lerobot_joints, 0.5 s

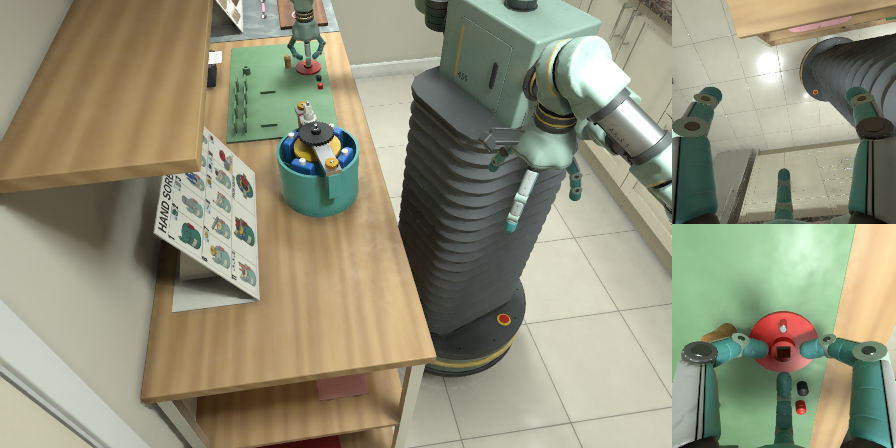R joints 80 104 -102 86 -109 80 9, 216 -692 906, 0 0 -100, -62 78 0, 39, tips 0 -27 132, 24 14 132, -24 14 133. L joints 101 73 -58 132 -128 162 -93, 276 344 1189, 0 0 -100, 1 -100 0, 142, tips 0 82 147, 71 -41 147, -71 -41 147. Torso joints 417. Base. Camera 823 716 1780, -29 -59 -75, -88 47 -3
{"right_j1.pos": 79.7, "right_j2.pos": 104.0, "right_j3.pos": -102.3, "right_j4.pos": 85.9, "right_j5.pos": -108.6, "right_j6.pos": 80.4, "right_j7.pos": 9.4, "right_grip.pos": 27, "right_thumb_x.pos": 0.0, "right_thumb_y.pos": -27.3, "right_thumb_z.pos": 132.4, "right_index_x.pos": 23.6, "right_index_y.pos": 13.7, "right_index_z.pos": 132.2, "right_middle_x.pos": -24.1, "right_middle_y.pos": 14.0, "right_middle_z.pos": 132.6, "left_j1.pos": 101.3, "left_j2.pos": 73.2, "left_j3.pos": -58.1, "left_j4.pos": 132.4, "left_j5.pos": -127.7, "left_j6.pos": 161.6, "left_j7.pos": -92.9, "left_grip.pos": 100, "left_thumb_x.pos": 0.0, "left_thumb_y.pos": 82.1, "left_thumb_z.pos": 146.8, "left_index_x.pos": 71.1, "left_index_y.pos": -41.2, "left_index_z.pos": 146.5, "left_middle_x.pos": -71.3, "left_middle_y.pos": -41.1, "left_middle_z.pos": 146.7, "t1.pos": 416.5, "forward.pos": 0.0, "left.pos": 0.0, "turn_left.pos": 0.0}

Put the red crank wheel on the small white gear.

{"right_j1.pos": 79.5, "right_j2.pos": 102.7, "right_j3.pos": -105.9, "right_j4.pos": 84.6, "right_j5.pos": -106.0, "right_j6.pos": 75.7, "right_j7.pos": 10.6, "right_grip.pos": 27, "right_thumb_x.pos": 0.0, "right_thumb_y.pos": -27.3, "right_thumb_z.pos": 132.4, "right_index_x.pos": 23.7, "right_index_y.pos": 13.8, "right_index_z.pos": 132.2, "right_middle_x.pos": -24.1, "right_middle_y.pos": 14.1, "right_middle_z.pos": 132.6, "left_j1.pos": 101.4, "left_j2.pos": 73.2, "left_j3.pos": -58.1, "left_j4.pos": 132.4, "left_j5.pos": -127.8, "left_j6.pos": 161.7, "left_j7.pos": -92.9, "left_grip.pos": 100, "left_thumb_x.pos": 0.0, "left_thumb_y.pos": 82.2, "left_thumb_z.pos": 147.0, "left_index_x.pos": 71.1, "left_index_y.pos": -41.1, "left_index_z.pos": 146.6, "left_middle_x.pos": -71.2, "left_middle_y.pos": -41.0, "left_middle_z.pos": 146.8, "t1.pos": 416.5, "forward.pos": -0.1, "left.pos": -0.2, "turn_left.pos": 0.0}
